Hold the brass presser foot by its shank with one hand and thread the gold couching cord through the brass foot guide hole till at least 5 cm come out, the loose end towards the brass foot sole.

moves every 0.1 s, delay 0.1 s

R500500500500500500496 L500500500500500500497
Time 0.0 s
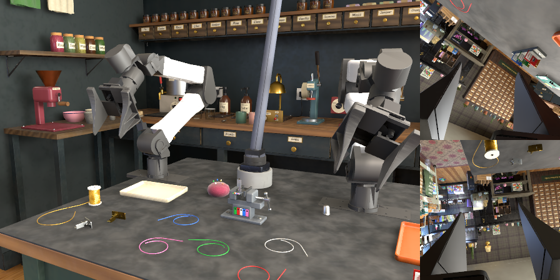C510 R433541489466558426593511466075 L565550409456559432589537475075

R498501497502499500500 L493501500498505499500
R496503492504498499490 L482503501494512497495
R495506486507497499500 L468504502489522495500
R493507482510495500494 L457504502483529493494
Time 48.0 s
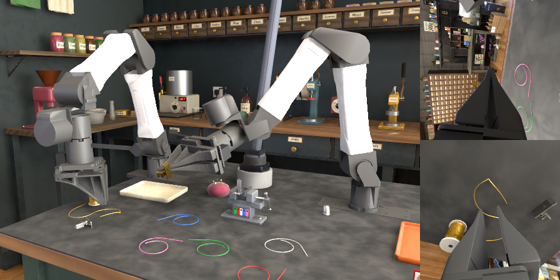C510 R442576456498600500510500400020 L474552436433529431524595517001

hold
hold
hold
R501501495498491500500 L506500499
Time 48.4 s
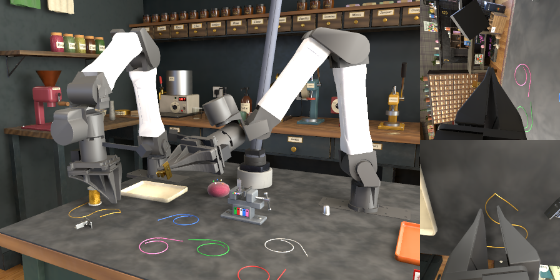C510 R447576458499600501486501401020 L474552436433529432524595517001

R501502495499475500500 L511499497
R501503495499461500500 L515497495
R501503496499452501500 L516497495
R501503499499448501500 L517497495
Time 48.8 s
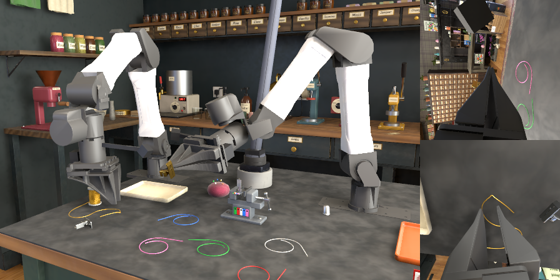C510 R447576456499600500497500400020 L476551435433529431524596518001

R501503500499446501500 L517498496
R500503500499445501500 L517498495
R499503500499445501500 L517499495
R499503499499444501500 L517498496
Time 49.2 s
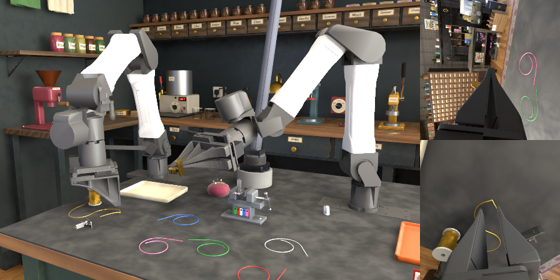C510 R448577455499600499542500409020 L481550433434529431523596517001

R499503499499444501500 L517499497
R499503499499444501500 L512500498
R499503499499447501500
R498505500500459500500
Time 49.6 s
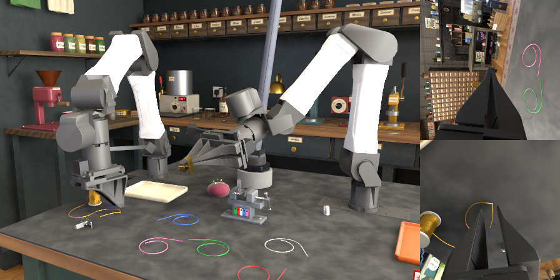C510 R448578455499600498580500440020 L486548431433529431523596517001

R498506500500472500500
R498506500
hold
hold
